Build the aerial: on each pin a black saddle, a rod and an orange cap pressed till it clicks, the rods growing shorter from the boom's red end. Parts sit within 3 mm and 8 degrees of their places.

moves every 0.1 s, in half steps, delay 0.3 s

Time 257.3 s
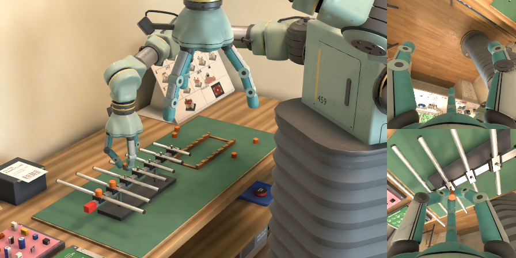C524 R459693630500600500600500497012t500488646i512507647m487507646e498621688 L506594493500600500462500592142t500582647i571459647m429459647e573559482

R503510501
R503510501
R503510501
R503512501
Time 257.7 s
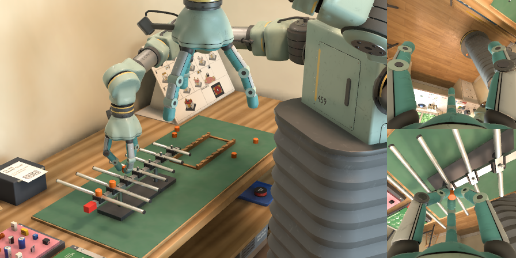C524 R458696629500600500600500497012t500488646i512507647m487507646e497622687 L506594493500600500462500592142t500582647i571459647m429459647e573559482

R502512499
R503512498
R503510501
Ri487493492m512495494
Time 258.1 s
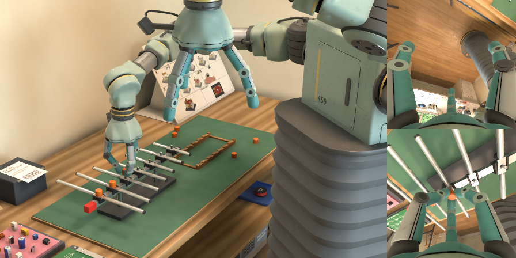C524 R458698630500600500600500497012t500488646i512507647m487507646e497623687 L506594493500600500462500592142t500582647i571459647m429459647e573559482

R503500501
hold
hold
Rt500504498i493497496m506497497
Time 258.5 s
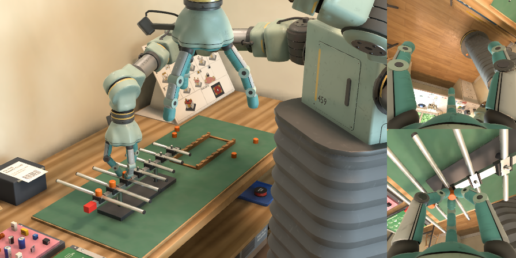C524 R458699629500600500600500497012t500488646i512507647m487508646e497624687 L506594493500600500462500592142t500582647i571459647m429459647e573559482

Rt500501500i500500501m501500500
Rt500498500i501501500m499501500
Rt500497500i502501500m498501500
Rt500496499i503502499m497502499
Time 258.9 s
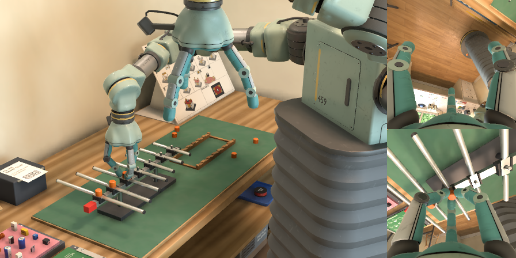C524 R458700630500600500600500497012t500488646i512507646m487508646e497624687 L506594493500600500462500592142t500582647i571459647m429459647e573559482

Rt500497500m497502500
hold
Rt500498500i502501500m500500501
R503494498t500498500
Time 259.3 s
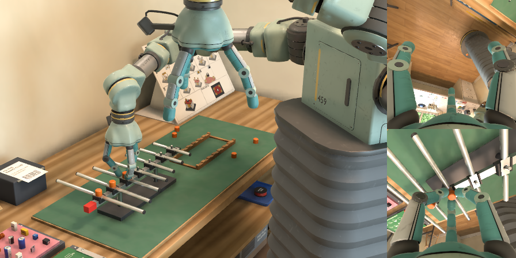C524 R458700630500600500600500497017t500485646i513509647m484509646e497624687 L506594493500600500462500592142t500582647i571459647m429459647e573559482

R503492498t500498500
R502486499
R502480499
R504474500i501500500
R506474499
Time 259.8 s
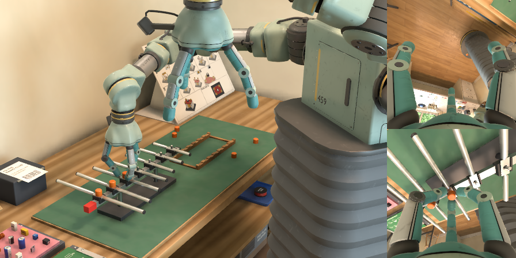C524 R458699630500600500600500497023t500481646i516510646m483510647e497624687 L506594493500600500462500592142t500582647i571459647m429459647e573559482

R508478498
hold
hold
hold
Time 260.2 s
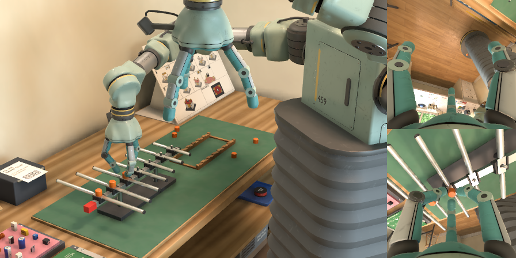C524 R458697629500600500600500497024t500481646i517510646m483510647e497623687 L506594493500600500462500592142t500582647i571459647m429459647e573559482

hold
Rt500503500i497498500m504498500
Rt500504500
Ri497498500m504497500
Rt500504500i497498500m505497500
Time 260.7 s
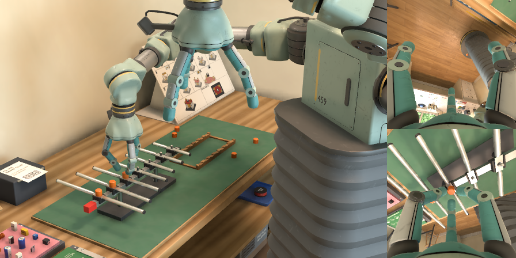C524 R459695629500600500600500497024t500481646i517510646m483510647e497622687 L506594493500600500462500592142t500582647i571459647m429459647e573559482

R502498499t500504500i497498500
Rt500504501i497498501m505497500
Rt500504500i496498500m505497499
Rt500504500i496497500m505497500
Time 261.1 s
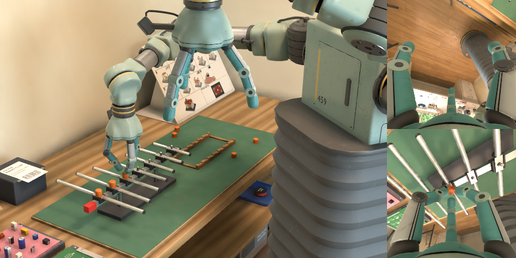C524 R459695629500600500600500497014t500486646i514508646m488507647e497622687 L506594493500600500462500592142t500582647i571459647m429459647e573559482

Rt500505500i495497500m505497500
Rt500505500i496497500
Rt500505500i495497500
Rt500503498i497498498m504497497
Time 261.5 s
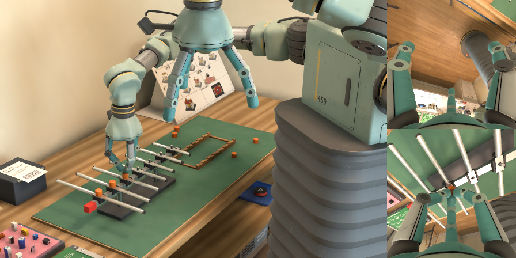C524 R459695629500600500600500497003t500490646i510506647m493504647e497622687 L506594493500600500462500592142t500582647i571459647m429459647e573559482

Rt500505497i494496496m507496496
Rt500506497i494496496
R503498501i494497497
R503504501
R503510501
R504514500t500505498
R504518500
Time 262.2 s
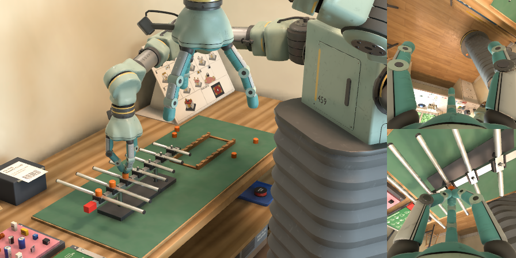C524 R459695629500600500600500497000t500493647i507504647m494504648e497622687 L506594493500600500462500592142t500582647i571459647m429459647e573559482

R503524501t500504498m507495497
R503528501m507496497
R501528502501500497500t500506496i492496496m509495495
Rt500508496i490496495m510494495
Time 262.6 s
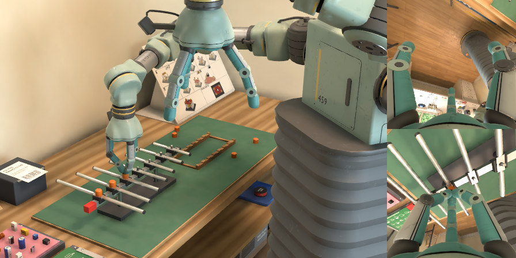C524 R459696629499600500600501497000t500493647i507504647m495504647e497623687 L507594493500600500462500592142t500582647i571459647m429459647e573559482

Rm509494495
hold
hold
hold
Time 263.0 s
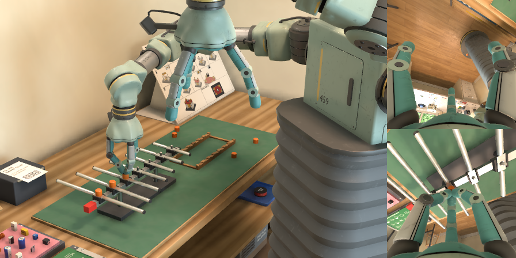C524 R459696629500600499600500496000t500492647i508503647m496503647e497623686 L507594492500600500462500592142t500582647i571459647m429459647e572559482

R502506503500500500500i490496496
R502484503t500502498i495498497m504497497
R504464507t500494499i503503499m494503499
R512446512t500488500i509506500m488507500
R538440535t500488500i510506500m488507500
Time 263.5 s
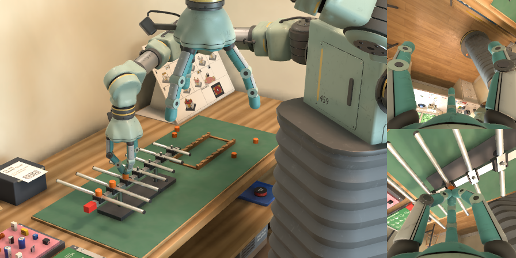C524 R459696629500600500600500496000t500493647i508503647m495503647e497623686 L507594492500600500462500592142t500582647i571459647m429459647e572559483

R567446560i508505501
R594462585
R608476600
R614488611
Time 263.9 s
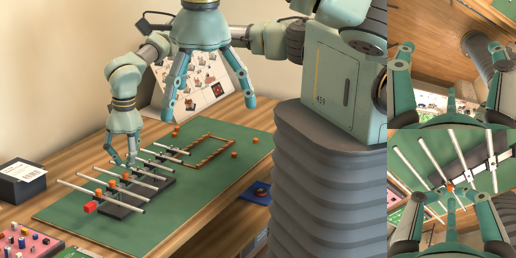C524 R460690631500600500600500496020t500481647i515508646m485509646e498620689 L506595493500600500462500592142t500582647i571459647m429459647e573559482

R617496614
R618498613
R620500612
R620500612
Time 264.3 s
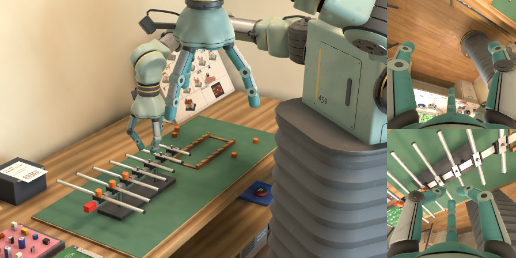C524 R476687646500600499600500496026t500479647i518510647m482510647e510618704 L507594493500600500462500592142t500582647i571459647m429459647e573559482

R621502614
R621504614e651472572
R621508614e660474559
R620516612e664476545
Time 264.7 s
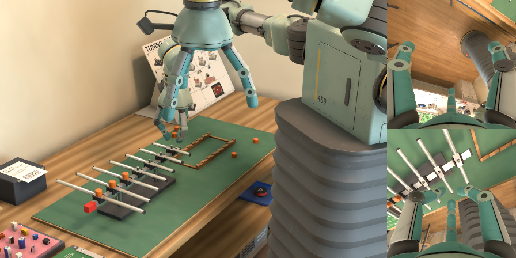C524 R493687663500600499600500496026t500479647i518510647m482510647e529615720 L506594493500600500462500592142t500582647i571459647m429459647e572559482

R616526610
R613542604
R609558602
R603576596e609484502
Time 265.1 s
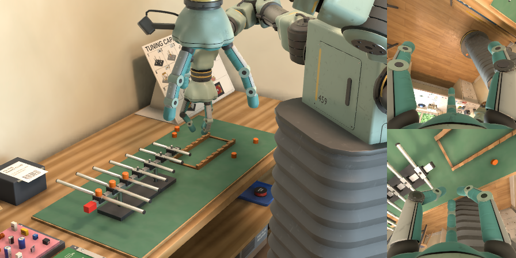C524 R511689681500600499600500496026t500479647i518510647m482510647e554611730 L506594493500600500462500592142t500582647i571459647m429459647e572559482

R595590590e589494500
R577592572e557512498
R559586555
R539568533
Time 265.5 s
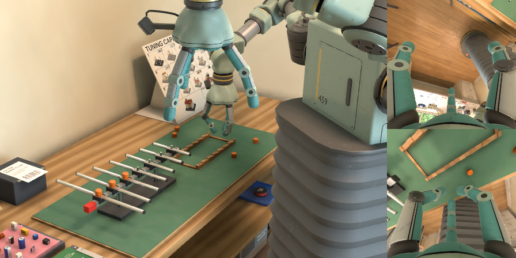C524 R527698696500600499600500496026t500479647i518510647m482510647e576607733 L506594493500600500462500592142t500582647i571459647m429459647e572559483

R522550517
R510532505
hold
hold
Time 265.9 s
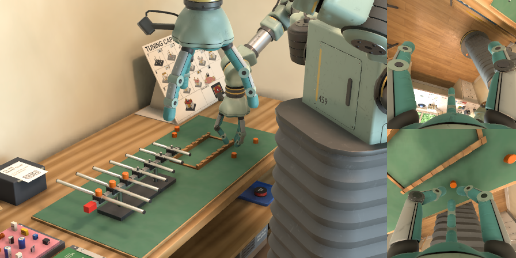C524 R535710704500600499600500496026t500479647i518510647m482510647e583608733 L506594493500600500462500592142t500582647i571459647m429459647e572559483

R502500499
hold
hold
hold
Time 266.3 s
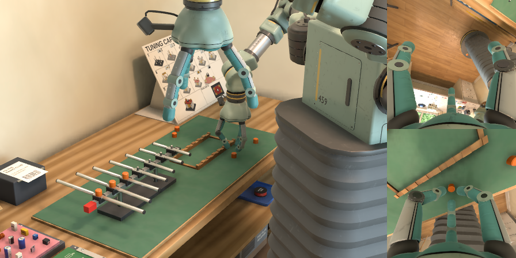C524 R536714705500600499600500496026t500479647i518510647m482510647e582610733 L506594493500600500462500592142t500582647i571459647m429459647e572559483

R503510498
R504522500
R504534500
R503538501
R502528499
R502516499
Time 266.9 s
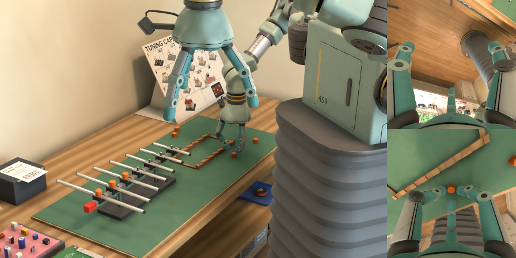C524 R536716705500600499600500496026t500479647i518510647m482510647e582611733 L506594493500600500462500592142t500582647i571459647m429459647e572559483

hold
hold
hold
Rt500504500i496498500m504498500
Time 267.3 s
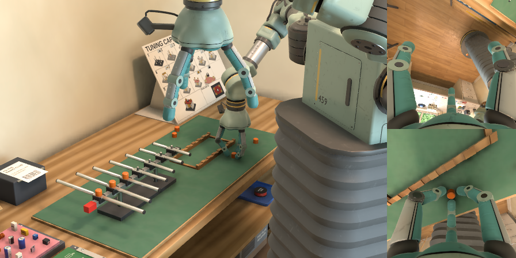C524 R536721705500600499600500496026t500479647i518510647m482510647e579613733 L506594493500600500462500592142t500582647i571459647m429459647e572559483

Rt500505500m504497500
Rt500505500i495497500m504497500
Rt500505500i495497500m505497500
Rt500505500i495497500m505497500
Rt500501500i499499500m501499500
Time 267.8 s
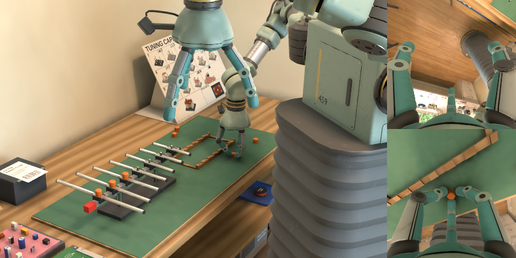C524 R536721705500600499600500496020t500482647i516509647m484509647e579613733 L506594493500600500462500592142t500582647i571459647m429459647e572559483

Rt500504498i494497497m506497497
Rt500507495i490494493m510494493
R502496499t500510495i487493492m513492492
R499478494t500510495
R490460487m512493493
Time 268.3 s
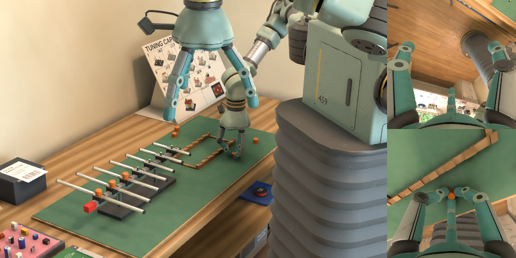C524 R536721705500600499600500496014t500485647i512507647m487507647e579613733 L506594493500600500462500592142t500582647i571459647m429459647e572559483

R469442468
R445432445e457498498
R420430422e425510499
R404428408
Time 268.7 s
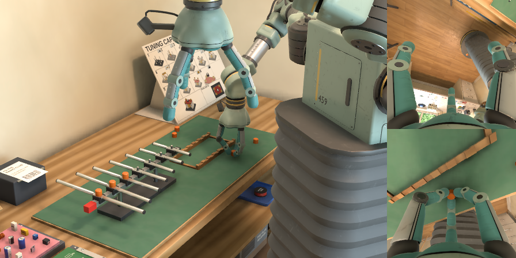C524 R535719705500600500600500496012t500486646i512507646m488507646e579612733 L506594493500600500462500592142t500582647i571459647m429459647e572559483

R396430402
R394432399
R394434396
R393434394
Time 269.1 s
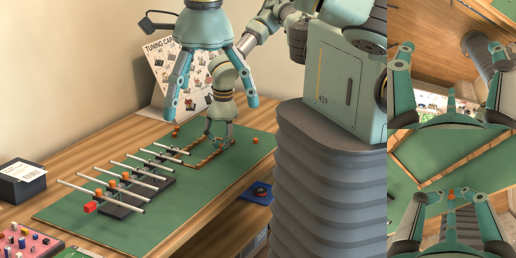C524 R523708694500600500600500496012t500486646i512507646m488507646e571612733 L506594493500600500462500592142t500582647i571459647m429459647e572559483

R391436395
R390436394
R390440394
R389442392
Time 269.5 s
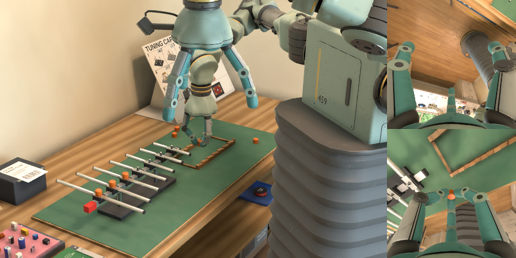C524 R507699679500600500600500496012t500486646i512507646m488507646e552614730 L506594493500600500462500592142t500582647i571459647m429459647e572559482

R389448392e361490414
R387456391501500502500e365484406
R386468389
R388484393
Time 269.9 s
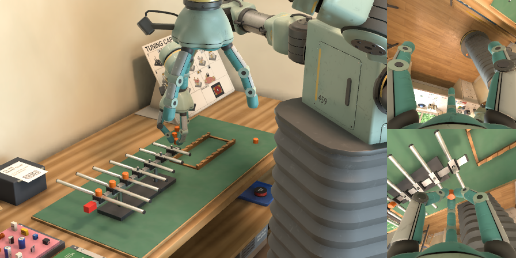C524 R490690663500600500600500496012t500486646i512507646m488507646e531615721 L506594493500600500462500592142t500582647i571459647m429459647e572559482

R411508412
R438530437
R469540465
R488538484
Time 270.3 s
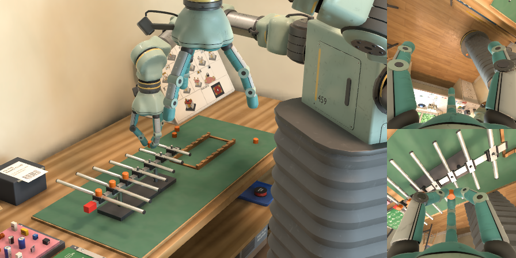C524 R474686649500600500600500496012t500486646i512507646m488507646e512613707 L506594493500600500462500592142t500582647i571459647m429459647e572559482

R497526495
R502516499
R502508499500500500500
R502502499
